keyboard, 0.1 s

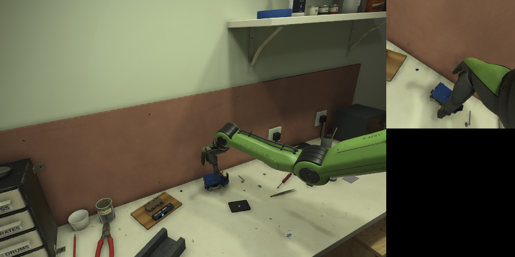R 38 551 823, -1 100 -1, -46 1 89, 72, tips 15 -13 123, 15 106 124, 6 44 74, -10 40 66. Camera 652, -2 40 92, 100 6 0

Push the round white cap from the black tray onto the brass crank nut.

> d1 r1 s1 x3 thumb 0 5 1 index 0 -5 1
